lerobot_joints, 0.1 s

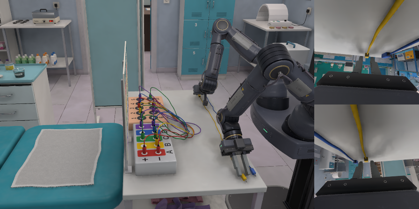R joints 24 50 23 119 -99 90 -16, 383 -388 25, 0 -82 -57, 100 0 0, 22. L joints 6 51 10 115 -84 84 -12, 385 340 24, -7 82 -57, -100 -9 0, 22. Torso joints 499. Base. Camera 765 1123 672, -8 -90 -43, -100 8 1
{"right_j1.pos": 24.4, "right_j2.pos": 49.6, "right_j3.pos": 22.9, "right_j4.pos": 119.1, "right_j5.pos": -99.0, "right_j6.pos": 90.0, "right_j7.pos": -16.0, "right_grip.pos": 20, "left_j1.pos": 5.6, "left_j2.pos": 51.2, "left_j3.pos": 9.6, "left_j4.pos": 115.0, "left_j5.pos": -83.9, "left_j6.pos": 83.9, "left_j7.pos": -11.8, "left_grip.pos": 20, "t1.pos": 499.0, "forward.pos": 0.0, "left.pos": 0.0, "turn_left.pos": 0.0}

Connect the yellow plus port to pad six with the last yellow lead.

{"right_j1.pos": 24.4, "right_j2.pos": 50.8, "right_j3.pos": 22.2, "right_j4.pos": 118.8, "right_j5.pos": -99.7, "right_j6.pos": 89.8, "right_j7.pos": -15.2, "right_grip.pos": 20, "left_j1.pos": 5.8, "left_j2.pos": 52.2, "left_j3.pos": 9.3, "left_j4.pos": 114.8, "left_j5.pos": -84.5, "left_j6.pos": 83.4, "left_j7.pos": -11.0, "left_grip.pos": 20, "t1.pos": 499.1, "forward.pos": -0.1, "left.pos": 0.0, "turn_left.pos": 0.0}
